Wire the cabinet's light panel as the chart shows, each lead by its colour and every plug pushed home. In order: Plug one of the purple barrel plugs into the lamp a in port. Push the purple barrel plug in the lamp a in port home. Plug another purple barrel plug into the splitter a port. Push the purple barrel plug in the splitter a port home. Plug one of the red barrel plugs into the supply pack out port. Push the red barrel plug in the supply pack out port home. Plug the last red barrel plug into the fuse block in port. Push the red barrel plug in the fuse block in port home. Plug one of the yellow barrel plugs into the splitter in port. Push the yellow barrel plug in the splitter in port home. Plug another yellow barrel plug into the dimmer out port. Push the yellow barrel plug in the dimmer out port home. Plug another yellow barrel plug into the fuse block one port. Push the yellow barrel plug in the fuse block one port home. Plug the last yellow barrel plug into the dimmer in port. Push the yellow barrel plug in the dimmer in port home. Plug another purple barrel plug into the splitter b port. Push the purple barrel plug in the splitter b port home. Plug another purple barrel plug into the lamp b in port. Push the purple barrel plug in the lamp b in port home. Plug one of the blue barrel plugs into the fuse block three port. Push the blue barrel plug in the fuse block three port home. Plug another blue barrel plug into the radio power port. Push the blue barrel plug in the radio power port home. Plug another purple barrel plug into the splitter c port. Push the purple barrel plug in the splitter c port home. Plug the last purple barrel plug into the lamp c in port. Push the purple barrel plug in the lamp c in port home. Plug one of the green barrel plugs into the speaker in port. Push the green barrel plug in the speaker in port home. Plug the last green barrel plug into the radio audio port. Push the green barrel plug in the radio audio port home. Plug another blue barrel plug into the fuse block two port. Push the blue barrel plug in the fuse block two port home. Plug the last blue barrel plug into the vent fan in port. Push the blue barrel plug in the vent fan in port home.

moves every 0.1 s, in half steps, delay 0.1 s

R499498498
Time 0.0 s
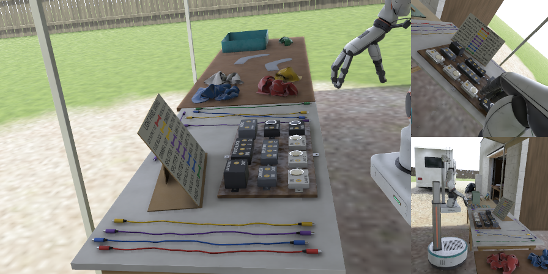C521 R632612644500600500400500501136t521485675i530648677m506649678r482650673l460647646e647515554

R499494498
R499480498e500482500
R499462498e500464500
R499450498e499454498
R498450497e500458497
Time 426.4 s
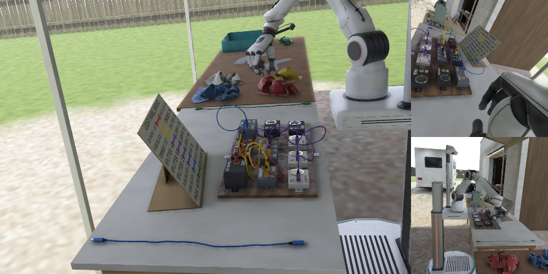C521 R558625753504598483425491434011t524544654i525590656m509562605r486558594l470555585e615519705

R567540550497466482500
R569540546497466480500
R565540542497468480500
R565542539497468480500
R564542537497468480500
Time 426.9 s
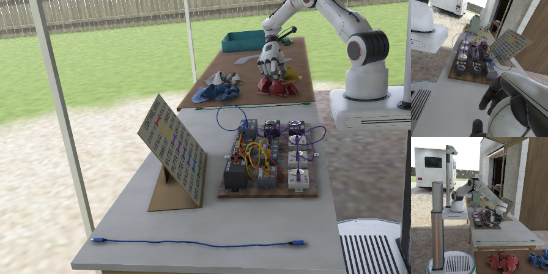C521 R581637768526595483451498413011t524544654i525590656m509562605r486558594l470555585e612537720

R562540534497468480500
R558542532497468480500
R551548529496470481500
R539552523497476485500
R526552516499484488500
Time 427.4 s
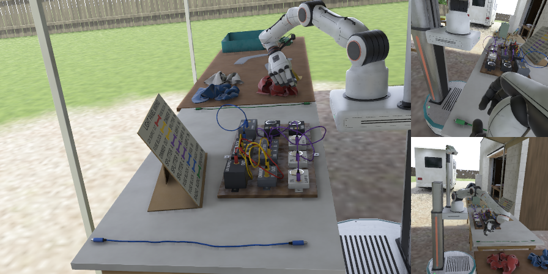C521 R597648778543589488475500403011t524544654i525590656m509562605r486558594l470555585e609557729

R513542508
R503528500500496497500
R499512498
R498504497503498500500
hold
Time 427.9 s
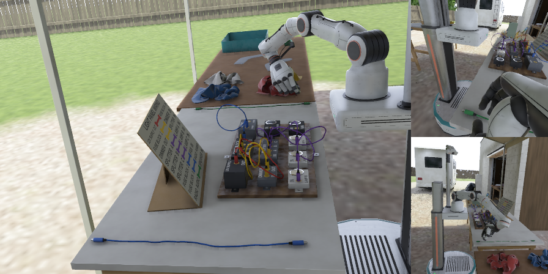C521 R602658780549586490482499402011t524544654i525590656m509562605r486558594l470555585e608568731

R499496498
R500500497
R508514487
R518528477
R522532472
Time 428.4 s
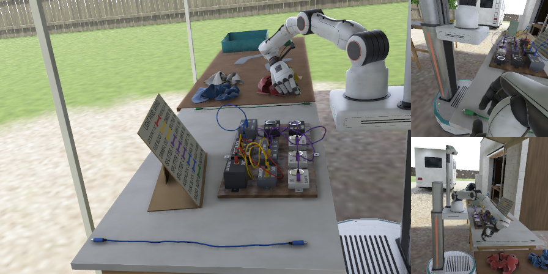C521 R603660779549587491482500402011t524544654i525590656m509562605r486558594l470555585e608566731

R520532473
R520532473
R518528477
R511522485500498503500
R502514493
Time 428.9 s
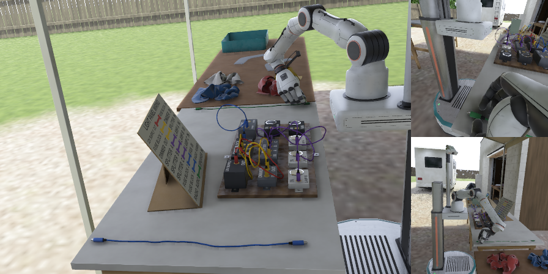C521 R608669772549587491482500402011t524544654i525590656m509562605r486558594l470555585e609561730

R499510496
R499508496
hold
R500500497
hold
hold
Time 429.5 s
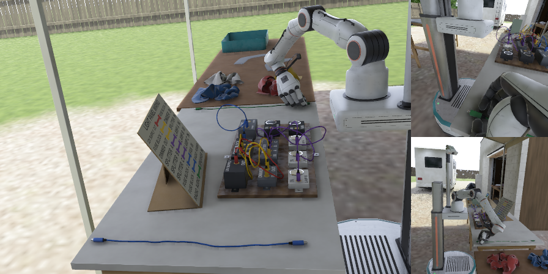C521 R608672772548587491483500401011t525544654i525590656m509562605r486558594l470555585e609562730

Rt500503501i500497501
Rt499504500i500496500
Ri500495500
Rt499503500i500495500
Rt500503500i501495500
Ri501495500
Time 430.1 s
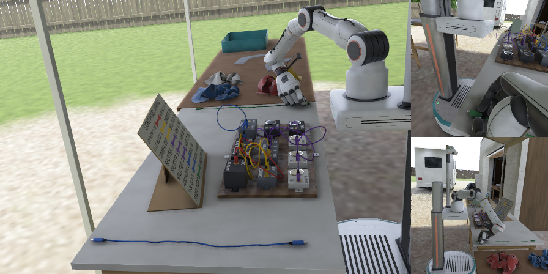C521 R608672772548587491483500401004t525548654i525584657m509562605r486558594l470555585e609562730

Rt500503500i501495500
Rt499503500i500495500
Rt499503500i500495500
Rt499500500i500499500
Rt500503498i501496497m500500498r500500498l500500498
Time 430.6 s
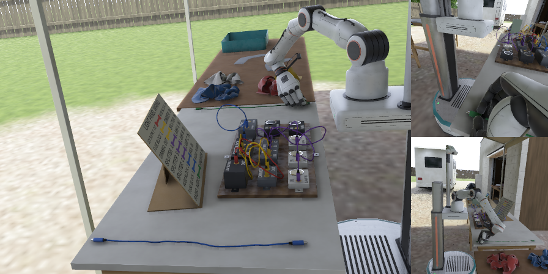C521 R608672772548587491483500401000t525550655i526579657m509562605r486558594l470555585e609562730

Rt501507496i502493495m500500495r500500496l500500496
Rt501510496i502491495r500500496l501500496
Rt501507497i501494497m500500495r500500496l501501496
Rt500505499i500496499m500500496r500500496l501501496
Rt500503499i500497499m500500496r500500496
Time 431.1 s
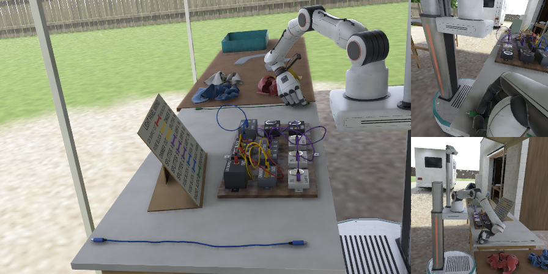C521 R608672772548587491483500401000t525551654i527578656m509562599r486557589l470556580e609562730

Rm500500496r500501496l500501497
R502496499t501505498i501495497m500500496r500501496l500501497
R502490499t500504499i500496498m500500496r500501496l500501497
R502484499m500500496r499501496l500501497
R499480498m500501496
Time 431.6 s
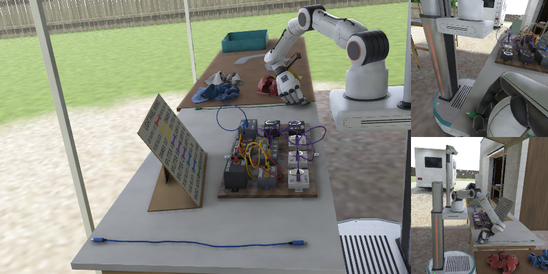C521 R608671772548587491483500401000t525551654i526578656m509562593r486558583l470558575e609562730

R496476498t501505498i501495498r499502498l500501498
R493474498
R493474500
R493478500m500501500r500502499
R496486498
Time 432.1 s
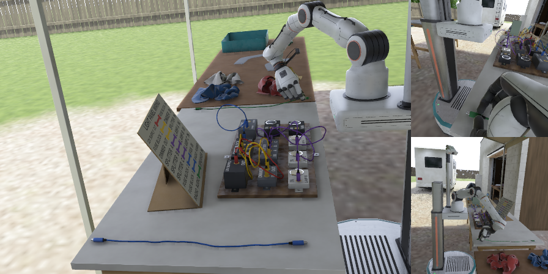C521 R606665772548587492483500401000t524551654i526578657m509563589r485560580l469559572e609558729

hold
hold
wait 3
R502498496
hold
hold
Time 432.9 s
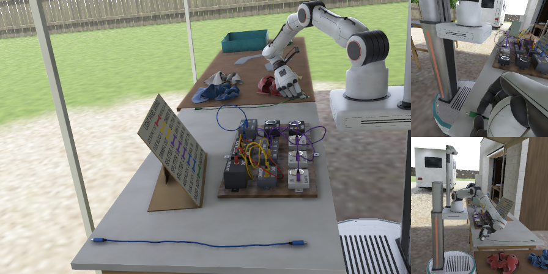C521 R606664772548587491483499401000t524551654i526578657m509564589r486561580l469559572e609557729

R500494497
R500480497499500506500
R502462496498500511500
R505434494494500519500l500501500
R506410491492500526500t502507497i501494497
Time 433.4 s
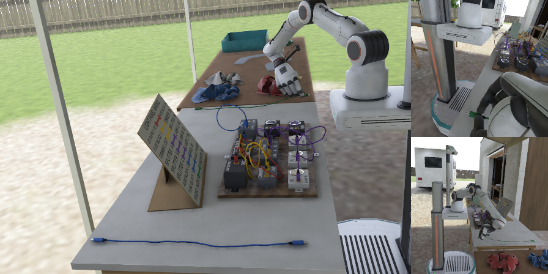C521 R606661772546588491483499401000t524551654i526578657m509564589r486561580l469559572e610553728

R506398491492498530500t502508497i501493497
R508392487495498534500i501492496
R507392485495498534500t501509496
R507392485496496535500t501510495i502490495
R507396485499494536500
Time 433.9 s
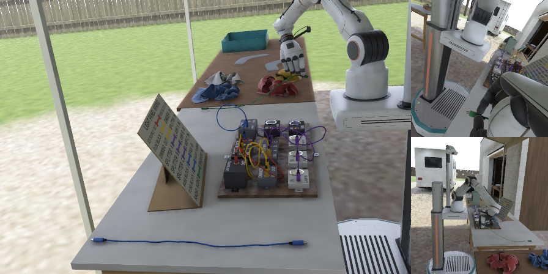C521 R606636769521597488487491401000t525552654i526578657m509564589r486562580l468560572e620532719

R507396482500494534500t502511495
R503398478502492533500
R496406471502492533500
R487422455501492532500
R478446442498494528500
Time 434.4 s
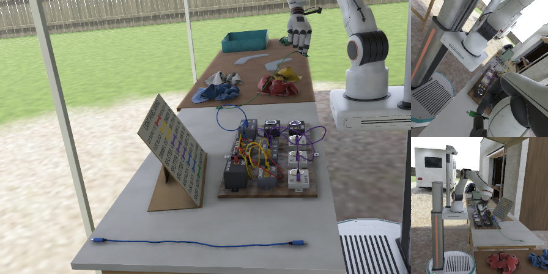C521 R604606764486599492498492400000t525552654i526577657m509564589r486562580l468560572e629515705

R467476430495498524500
R459502421491502521500
R456524416490506520500
R453536415490508520500
R453542415491506519500
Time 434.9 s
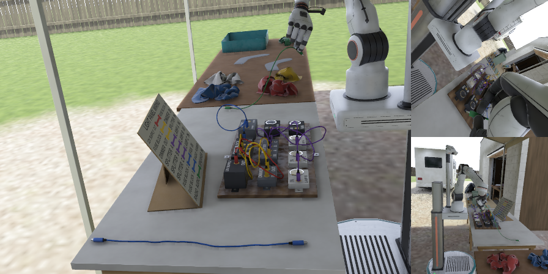C521 R594601745464593490500490401000t525552654i526577657m509564589r486562580l468560572e632505691

R452546414490506517500
R452546414492504516500
R452546414493504515500
R455544414498502514500
R455544414501498512500
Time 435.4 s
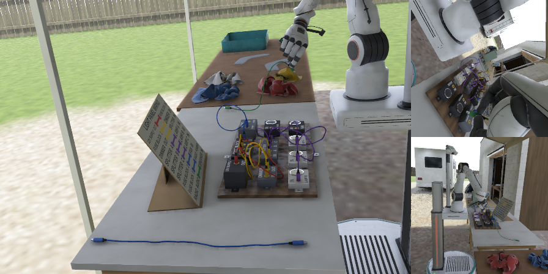C521 R580613723451586487497483401000t525552654i526577657m509564589r486562580l468560572e631502683

R453544415503496510500
R452546414503494510500
R453546415506490508500
R454544417508486507500
R455544419508484507500
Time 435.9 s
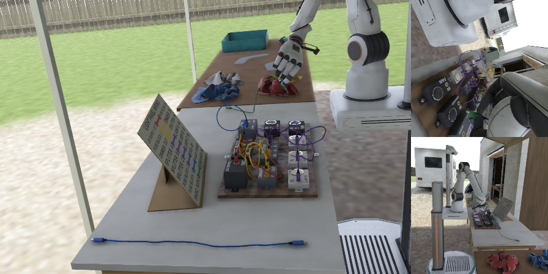C521 R567626700444582488503487401000t525552654i526577657m509564589r486562580l468560572e628500677

R457544420510482507500
R460542425512480506500
R464542434509482506500
R469546448506486505500
R476548460504490502500
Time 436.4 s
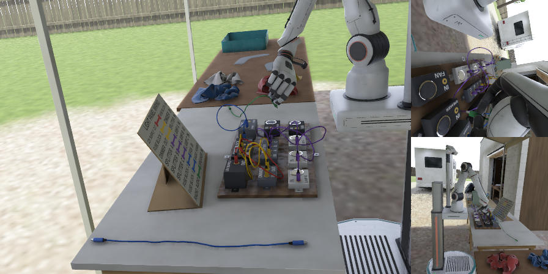C521 R555638680442580487520498402000t525552654i526577657m509564589r486562580l468560572e620500674

R483548473501494502500
R488546484
R492534493
R496522495500500500500
R499510498
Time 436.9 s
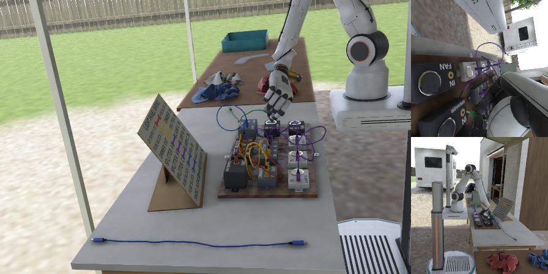C521 R550650673442580485525500403000t525552654i526577657m509564589r486562580l468560572e611505679

Rt500508497i501493497
Rt500505498i501495498m500500499r500500499
hold
hold
hold
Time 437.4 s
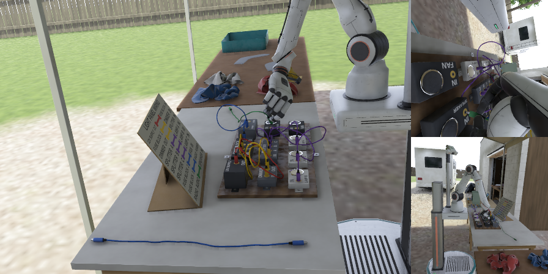C521 R550651673442580485524500403000t525552655i526578657m509564589r486561579l468560572e609506680

hold
hold
R498502497
R495504494
R494506495
R495508494
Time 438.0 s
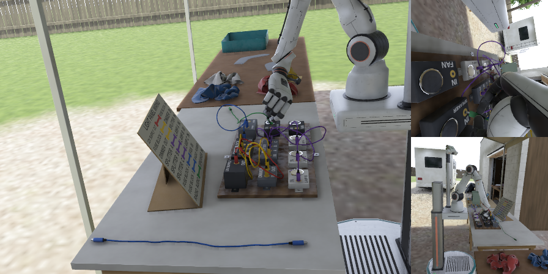C521 R549652672442580485524500403000t525552655i526578657m509564588r486561579l468560572e609506680

R495508494
R498508494500500503500
R504504499498500514500
R512500503493500525500
R519500506492500530500t502506497i501494497m500500501
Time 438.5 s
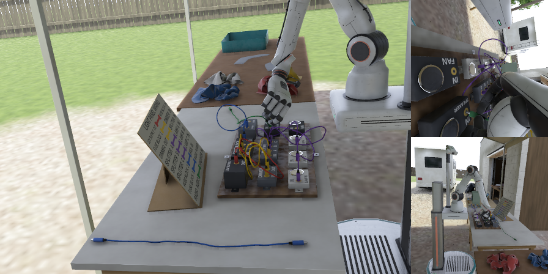C521 R548654671439578485525500403000t524552655i526578657m509564588r486561579l468560572e607507682

R519500506492500530500t502507496i501493496
R516502505492500530500t502508496i501492496
R515504504493500528500t502509495i502491495
R511504502496500518500t502511495i502490495
R504504499
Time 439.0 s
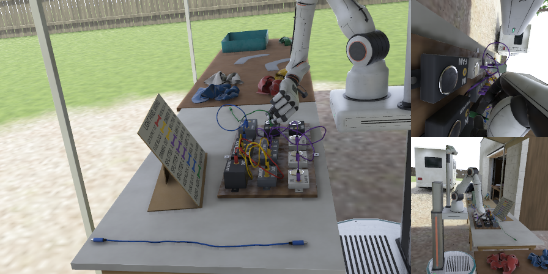C521 R551653672420557480524500403000t525552655i526578657m509564589r486561579l468560572e608513694

R500504500
hold
R500502500
hold
hold
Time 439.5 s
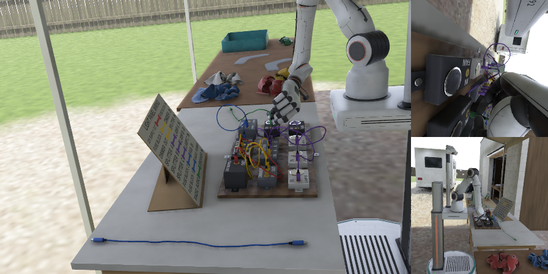C521 R552653673418554480524500403000t524552654i526578657m509564589r486561579l468560572e608514695

hold
hold
R501504502
R501506502
R501508502
hold
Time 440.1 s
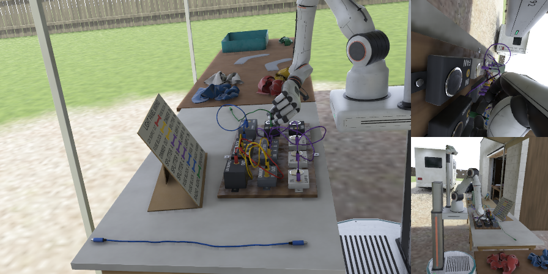C521 R552653673418554480524501403000t524552654i526578657m509564589r486561579l468560572e608514696

R500506500
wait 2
R500502500t503513494i502487493
Rt503512495i503488494r499500500
R500500500t501504498i501496498r499500500
Rt500499500i500501500r501500500
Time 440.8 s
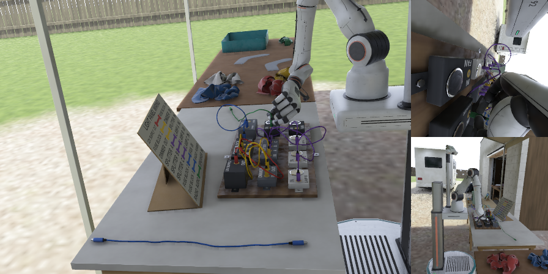C521 R552654673418554480524501403000t524552654i526578657m509564589r486561579l468560572e608515696

Rt499498500i499501500r501500500
Rt500497500i499502500
R499500498t500497500i499503500
Rt500495500i499508500m500499504r499499502l500499502
Rt500497500i499506499m500498509r500498506l501497506
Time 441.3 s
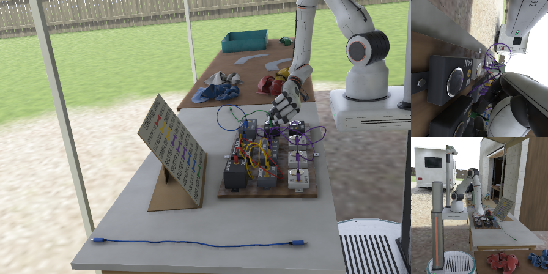C521 R552654673418554480524500403001t524549655i526580658m509564589r486561579l468560572e608515696

Rt501499500m500497511r500495507l501498504
Rm499499510r500498508l501498507
R500500500t500501500m499500503l500500505
R493500500m500500503r500500506
R486500501t500503500i501497500m500501504r500499505l501499504
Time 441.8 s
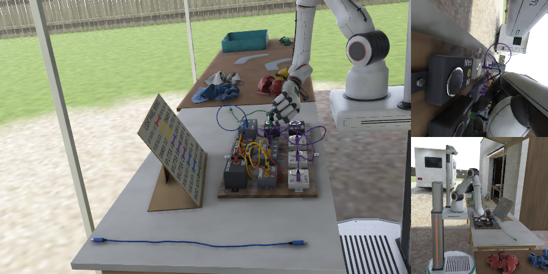C521 R551654673419554480524501403005t525547655i525587657m509561602r486558589l469557580e608515696

R489500498t500505500i501495500
Ri501495500
Rt500504500i500495500m500500501
R503500500t500498500i500499500
Rt501505497i501494496m500500498r500501498l500500499
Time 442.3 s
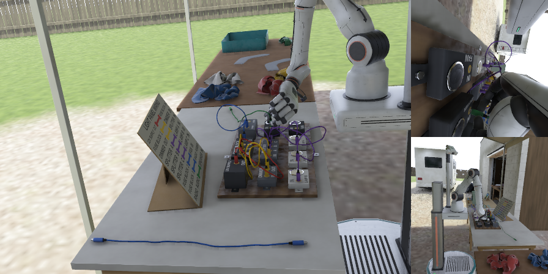C521 R549654673419554480524500403000t524551655i526582657m509562605r486557594l470556584e607515696

Rt502511494i503488493m500499495r500500496l501500496
Rt502517491i503484490r500500496l501501496
Ri502485492m500500495r500500496l501501496
Ri502484492m500500495r500500496l501501496
Rt502515493r500500496
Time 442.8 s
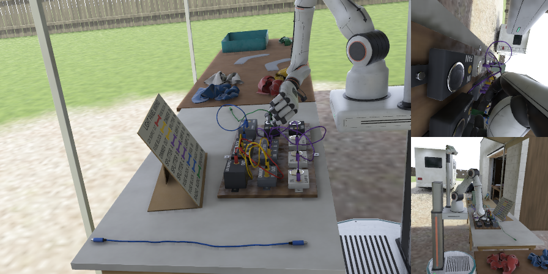C521 R549654673419554480524500403000t524553653i526580655m509561600r486557590l470556580e607515696

Rm500500496r500501496l500501497
Rm500500496r500501496l500501497
hold
Rm500500496r499501496l500501497
hold
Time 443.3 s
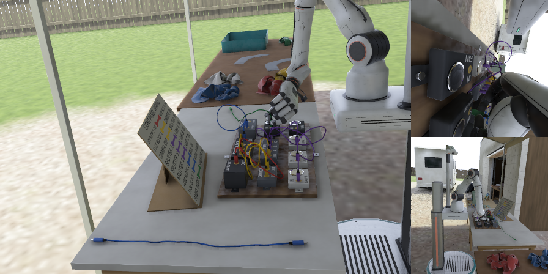C521 R549654673418554480524500403000t524553653i526580656m509561594r486558584l470558575e607515696

R500500503m500501497r499501497l500501498
Rm500502498r500502498l500501499
hold
hold
Rr499502499
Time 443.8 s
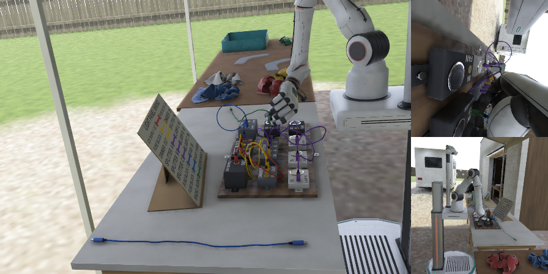C521 R549654673419554480524500403000t524553653i526580656m509563589r486560580l469560572e607515696

R500502503
R500504503
R500508503
R497510502
R497512502
R498514504
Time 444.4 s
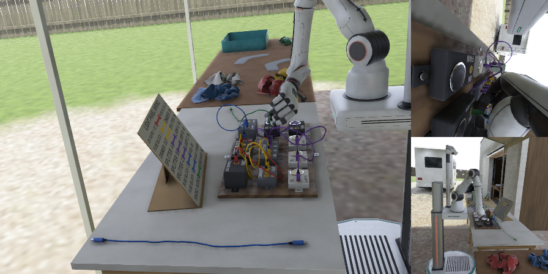C521 R549655673419554479525500403000t524553653i526580656m509563589r485561579l469560572e606516697

R498516504
hold
hold
R497506502
R497504502t503511495i503488494
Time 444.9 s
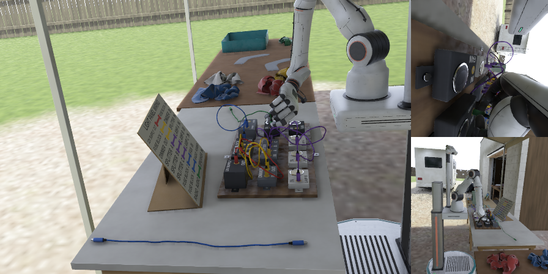C521 R549656673419555480524500403000t523554653i526580656m509563589r485561579l469560572e605517697

R497504502t501504498i501495498
Rt499500500i500501500
Rt499499500
Rt500498500i500501500
Rt501497500i500501500
Rt500495500i499503499
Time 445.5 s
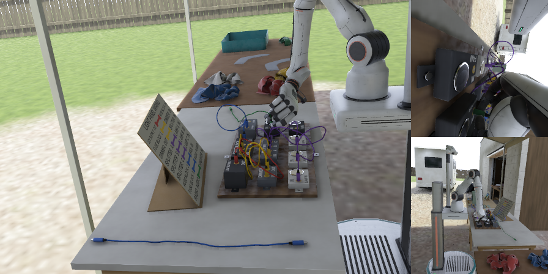C521 R549656673419555480524500403000t523552653i526583656m509563589r485561579l469560572e605517697

Rt500497500
hold
hold
R503498500t501498501i500502501m500499506r501498505l500497503
R508492501499500496500t501497501i500503501m500498510l499498504
R515486504500500490500t501496502m500498511r501497510l500497508
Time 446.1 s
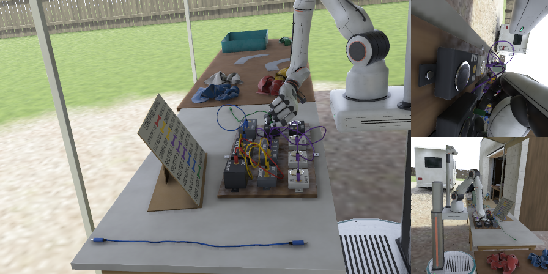C521 R549657673419554480524501403006t523548653i525587656m509563590r486560580l469559573e605517698

R525476507503500483500t501497501m500500509l501499505
R533466508505500479500m500500506r499500505
R536452508506504481500r499500503l501500502
R536440508505506486500r499500503l501500502
R531428509502508493500m500501501r500500503l501500502
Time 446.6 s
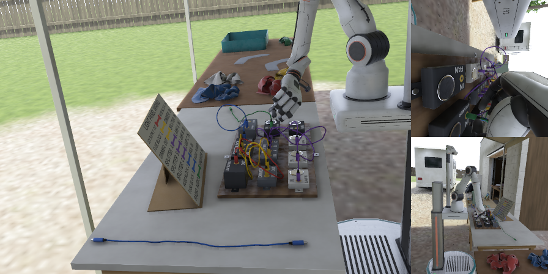C521 R556649675427566482523500403010t524544655i525589657m509561604r486558590l469556580e614507687

R527418510503512500500r500499502l501500502
R520414517504510505500l500500502
R510414530506508508500
R488428551505502506500l500499502
R470442567502498503500
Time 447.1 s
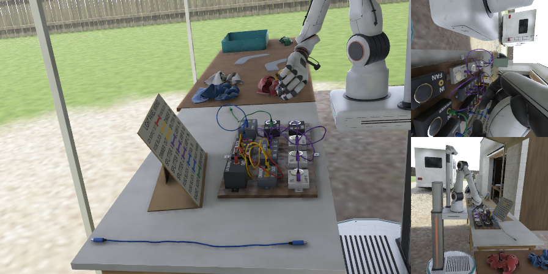C521 R563628681426567492514504401011t524544655i525589657m509562605r486557594l469556583e631496666

R456462579499494498500
R449476582496492498500l501500500
R447488581496492498500
R449494579496494498500
R451500575498496497500
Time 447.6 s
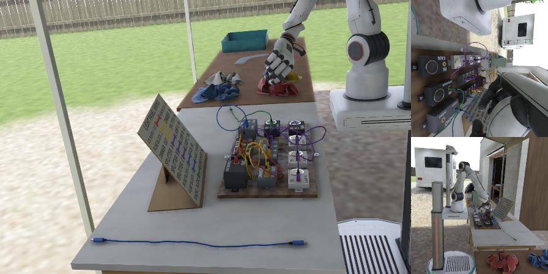C521 R552618701427568488519503402011t524544655i525589657m509562605r486557594l470555585e626500675

R457506566499498496500
R463506554498508494500
R474506539497518492500
R483502525497528490500
R487500517496536488500
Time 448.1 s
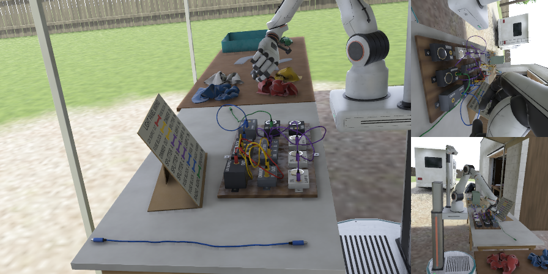C521 R542619717432572487517498401011t524544655i525589657m509562605r486557594l470555585e617507688

R491500511495538489500
R491502511495538489500
R489502513495538489500
R489500513493536488500
R491500511492536489500
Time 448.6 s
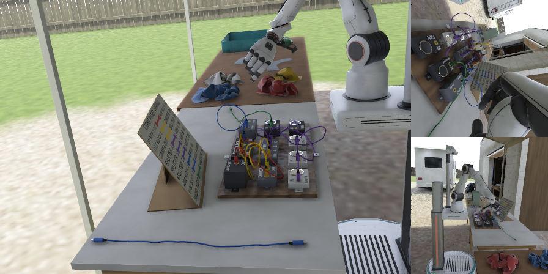C521 R539621723439579505482492402011t524544655i525589657m509562605r486557594l470555585e620504685

R489502513491536491500
R489502513491536491500
R491504514490536490500
R491502514491536491500
R489502513491536491500
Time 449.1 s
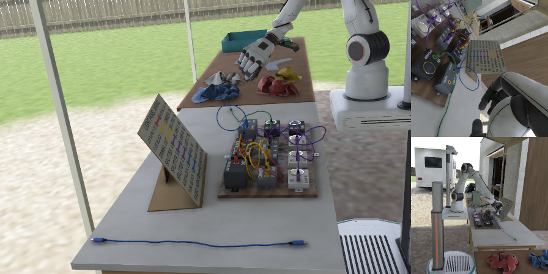C521 R536622728452586516449487415011t524544655i525589657m509562605r486557594l470555585e621503681

R489502513491536491500
R489504515490536493500
R491504514488536494500
R491504514489536495500
R491504514491534494500
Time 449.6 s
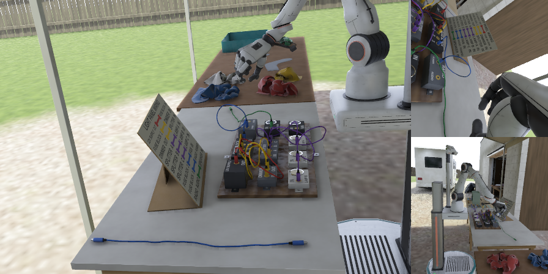C521 R534624732466592520422484440011t524544655i525589657m509562605r486557594l470555585e622501678

R489504515491536494500
R489504515489536495500
R491504514489536495500
R492506516489536498500
R492506516489536498500
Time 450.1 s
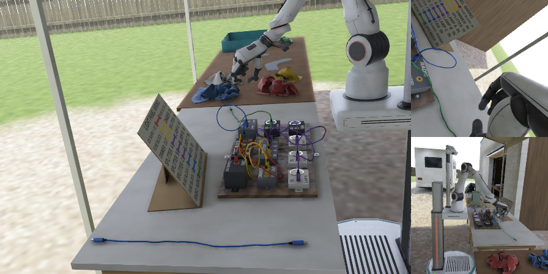C521 R532626737478596519406484471011t524544655i525589657m509562605r486557594l470555585e621501676

R492506516490536497500
R489506515490536497500
R491506514489536498500
R492506516490538500500
R492506516492538499500
